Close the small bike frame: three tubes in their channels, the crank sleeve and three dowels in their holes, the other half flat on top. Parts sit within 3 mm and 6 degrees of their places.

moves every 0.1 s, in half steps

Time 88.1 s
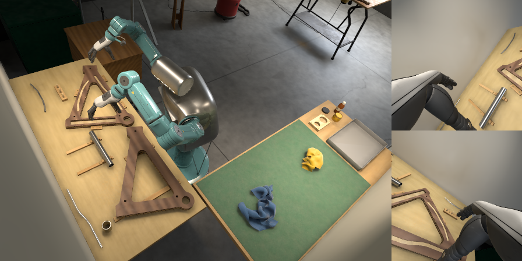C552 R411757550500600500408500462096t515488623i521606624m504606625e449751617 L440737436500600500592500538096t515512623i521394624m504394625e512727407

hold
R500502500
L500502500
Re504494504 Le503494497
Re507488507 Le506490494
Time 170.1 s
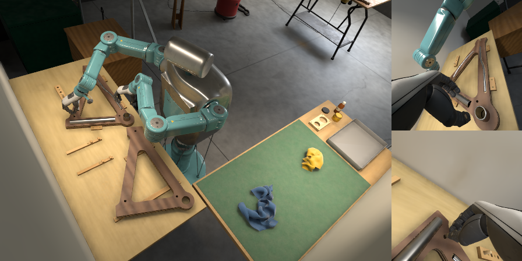C552 R379803487499600500404499471000t516540624i521551625m504556625e420738564 L450777494500600499597500477048t515485624i521422625m504421625e496731418

R500500500
R500500500501500501500
R503502497507500507500
R506504494510500510500
R506506494507500507500e497494486
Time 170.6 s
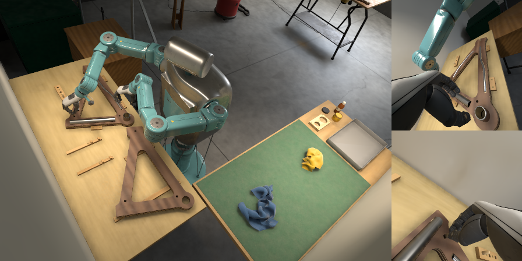C552 R379803487495600504404497471000t516540624i521551625m504556625e420738562 L450777494500600499597500477048t515485624i521422625m504421625e496731418

R503506497
R500506500501500501500
R500510500
R500514500
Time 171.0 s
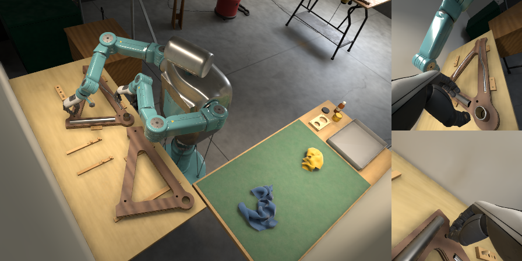C552 R379805486494600506404496471000t516540624i521551625m504556625e420738561 L450777494500600499597500477048t515485624i521422625m504421625e496731418

R500516500
R500516500
R500514500
hold
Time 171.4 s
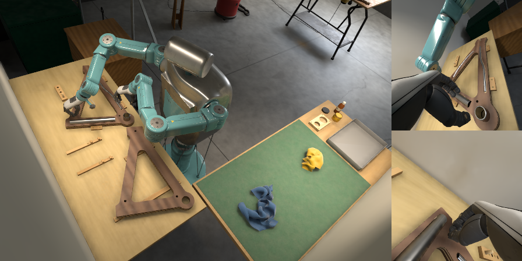C552 R379808486494600506404496471000t516540624i521551625m504556625e420739560 L450777494500600499597500477048t515485624i521422625m504421625e496731418

hold
hold
Rt500503499i500501500m500497499
Rt500501500i500499500m500499500
Rt500499500i500501500m500501500
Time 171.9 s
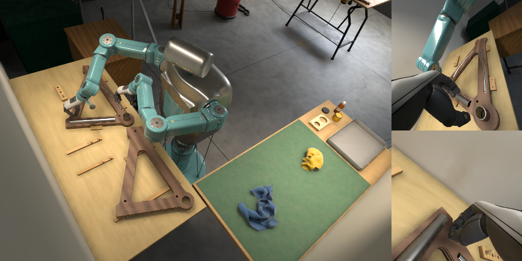C552 R379808486494600506404496471000t516540624i521551625m504557626e420739560 L450777494500600499597500477048t515485624i521422625m504421625e496731418

Rt500498500i500502500m500502500
Rt500498500i500503500m500502500
Rt500497500i500504500m500503499
Rt500492500i500510500m500507499
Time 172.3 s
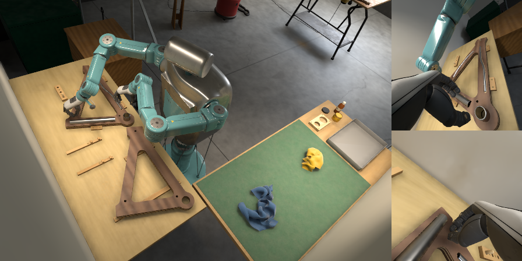C552 R379808486494600506404496471004t516537625i521553625m504559626e420739560 L450777494500600499597500477048t515485624i521422625m504421625e496731418

Rt499493500m500505500
Ri500507500
hold
Rm500499500
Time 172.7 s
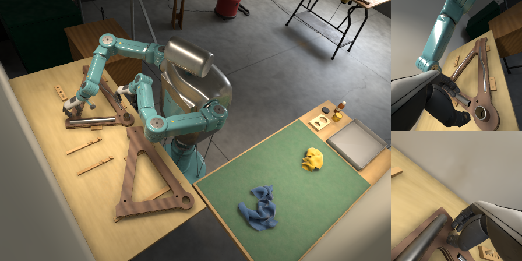C552 R379808486494600506404496471019t515530624i521563625m504565626e420739560 L450777494500600499597500477048t515485624i521422625m504421625e496731418

hold
hold
hold
R499474504t500494500i500506501m500506500
R492450511t500493500i500507501m500507500
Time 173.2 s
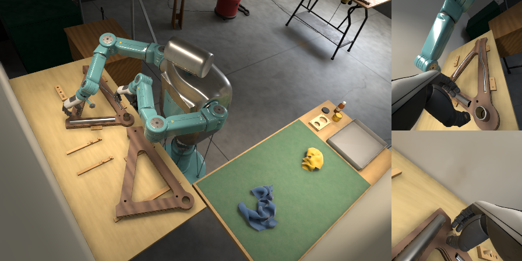C552 R379805487494600506404495471025t515527625i521566625m504567625e420739561 L450777494500600499597500477048t515485624i521422625m504421625e496731418

R476442535499504499500i500506500
R459452561497506497500
R446472579496510496500e517486557
R439486586496514496500e516490547
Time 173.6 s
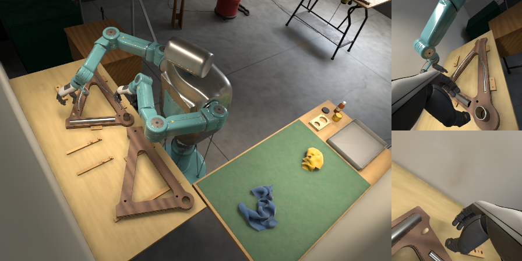C552 R370797500496600504403497476032t515523624i521570625m504571626e422735570 L450777494500600499597500477048t515485624i521422625m504421625e496731418

R438496588496514496500
R439502586496514496500
R441512585496514496500
R446520579496512496500
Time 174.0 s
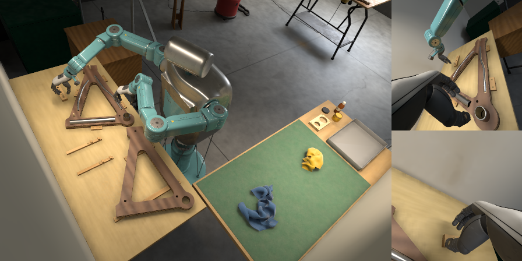C552 R358798517500600501401500486033t515523624i521570625m504571626e425736578 L450777494500600499597500477048t515485624i521422625m504421625e496731418

R461532557
R479538530
R492528511
hold
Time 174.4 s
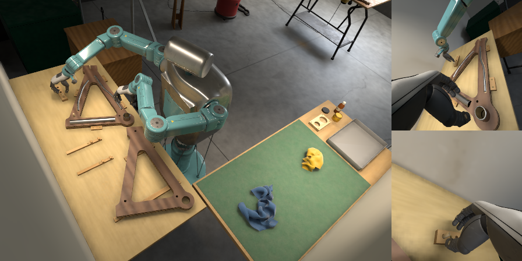C552 R353804523501600500401501488033t515523624i521570625m504571626e426738579 L450777494500600499597500477048t515485624i521422625m504421625e496731418

hold
hold
R500512500t500506500i500496500m500494500
R500524500
R500528500t500506500i500496500m500494500
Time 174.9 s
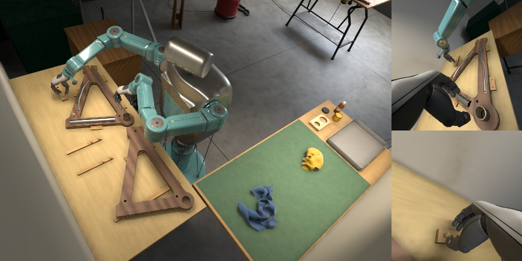C552 R353805523500600500401500488028t515526625i521569625m504568626e426739579 L450777494500600499597500477048t515485624i521422625m504421625e496731418

R500524500t500505500i500496500m500494500
R500516500t500504500i500496500m500494500
Rt500505500i500496500m500494500
Rt500505500i500496500m500494500
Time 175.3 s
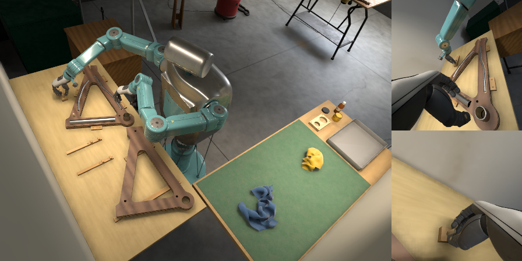C552 R353810523500600500401500488014t515533625i521563625m504559626e425740578 L450777494500600499597500477048t515485624i521422625m504421625e496731418

Rt500505500i500496500m500494500
Rt500505500i500496500m500494500
Rt500505500i500495500m500495499
Rt500505500i500495500
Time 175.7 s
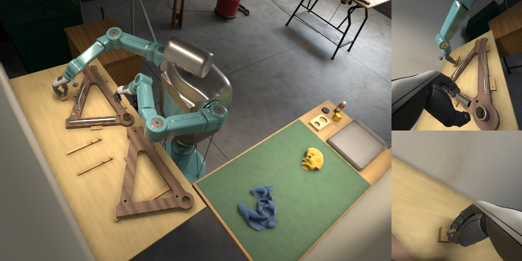C552 R353810523500600500401500488003t515538625i521559626m504552626e425740578 L450777494500600499597500477048t515485624i521422625m504421625e496731418

Rt500503498i499498499m500499499
Rt501507497i499497498m500499499
Rt502510496i499494497m500498499
hold
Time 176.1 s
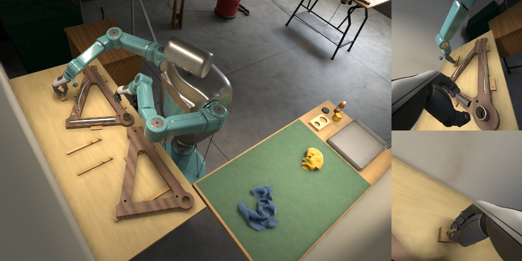C552 R353810523500600500401500488000t515539624i521559625m504551624e425740578 L450777494500600499597500477048t515485624i521422625m504421625e496731418

Rm500498499
Ri500492497
hold
hold
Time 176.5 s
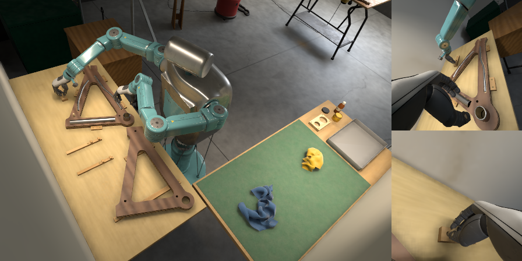C552 R353810523500600500401500488000t515540624i521558625m504549624e425740578 L450777494500600499597500477048t515485624i521422625m504421625e496731418

R503472497e503484506 L511500472500494500500
R510444493e504476510 L522500441500488500500
R532430476499496501500e509476520 L534500415500482500500
R556440457500492500500e509482517 L539500404500478500500
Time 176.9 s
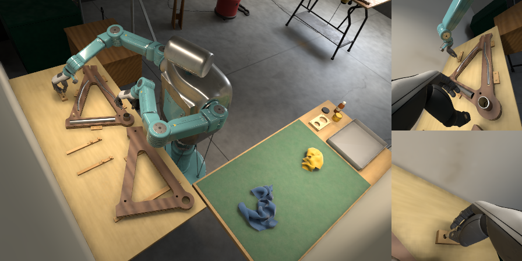C552 R356800521500600500401500487000t514540624i522558625m504549624e426736580 L454777483500600499599500485048t515485624i521422625m504421625e501731409

R576464443500486500500e506488511 L542500398499476499500
R585482435499480499500 L542498395499476499500
R590500435499478499500 L544500397500478497500
R589502433499478499500 L541500397501478499500
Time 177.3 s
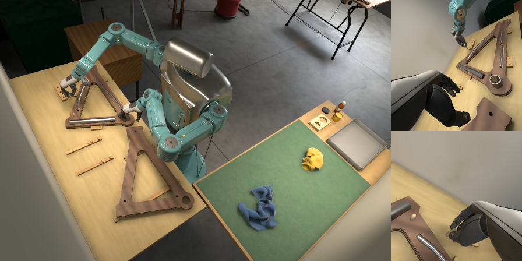C552 R373795509500600499403499475000t514540624i522558625m504549624e427735582 L463777462500600500600500502048t515485624i521422625m504421625e514731393

R590506432499478499500 L541500397500478500500e585500435
R589506433500478497500 L542500398499476499500e589496439
R582504438500480497500 L542500398499476499500e592496450
R568504449499484499500 L541500397499476499500
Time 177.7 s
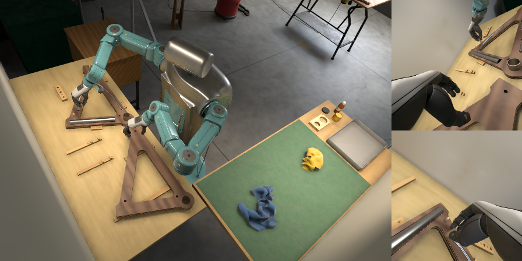C552 R391797495501600499408500460000t514540624i522558625m504549624e425735578 L472777441500600500598500518048t515485624i521422625m504421625e532731381

R541502467499490499500 L541500397500478500500
L542500398500478500500
R501500499 L541500397499476499500
Rt503508498i499493498 L541500397499476499500
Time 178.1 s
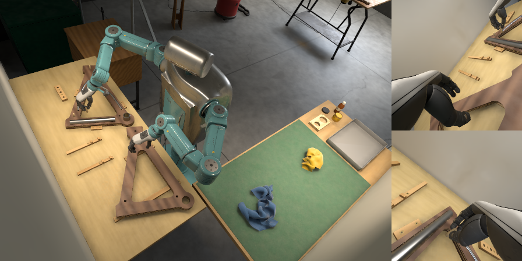C552 R397797491501600499410500456000t514540624i522558625m504549624e424735575 L481777419500600500594500534048t515485624i521422625m504421625e555733374

L541500397499476499500
L542500398500478500500
L542500398500478500500
L541498397499476501500
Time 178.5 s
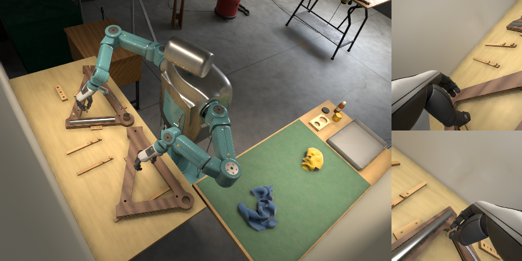C552 R397797491501600498410501456000t515540624i521559625m504549624e424735575 L490777398501600500587499549048t515485624i521422625m504421625e575735374

L541498397497476500500
L541500397499476499500
L541500397500478500500
L542500395500478500500
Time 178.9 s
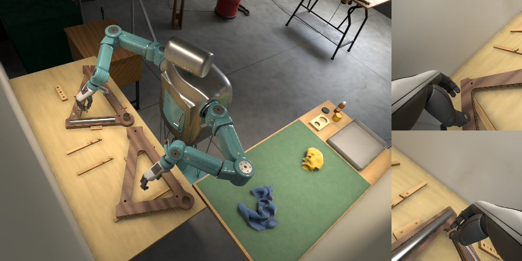C552 R397797491501600498410501456000t515540624i521559625m504549624e424735575 L497777379501600500579499562048t515485624i521422625m504421625e589735377

Rt504508497i499491497m500498500 L544500397500476500500
L541500399500476500500
L537500409497480500500
L531500424497484500500
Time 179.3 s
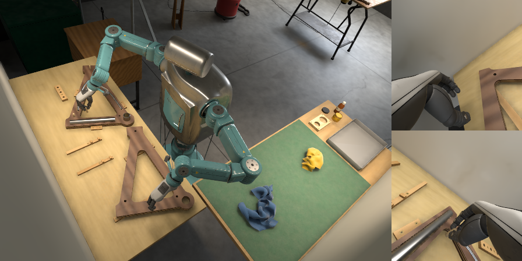C552 R397797491501600499410501456000t515540624i521558625m504548624e424735575 L507777355500600500566500575048t515485624i521422625m504421625e596735380

L518500453500490500500
L507500482500496500500
hold
hold
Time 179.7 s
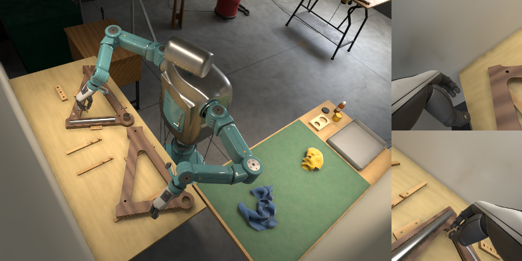C552 R397797491501600499410501456000t516540624i521558625m504548624e424735575 L510777349500600500563500578048t515485624i521422625m504421625e597736380

B499500500
B493504500
B481510501
B467516502
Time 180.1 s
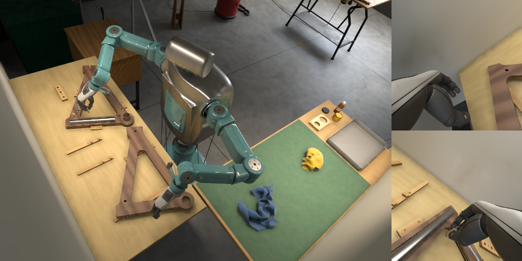C552 R400797492502600499410501456000t516540624i521558625m504548624e428735576 L513777350501600500563499578048t515485624i521422625m504421625e601736381

B456521503
B450524503
B448525503
B451524503
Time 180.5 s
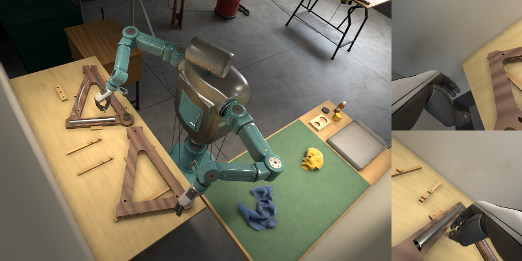C552 R423797495501600499411501455000t516540624i521558625m504548624e450735579 L537777354500600500562500578048t515485624i521422625m504421625e625736386

B457521502
B468516502
Rt502509497 B481509501
hold
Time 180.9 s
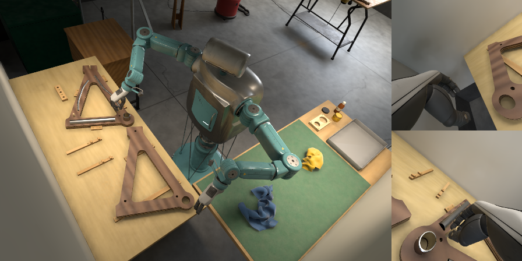C552 R440796497501600499411500455000t516540624i521558625m504548624e466735581 L555777357500600500562500579048t515485624i521422625m504421625e642735389

hold
hold
hold
hold
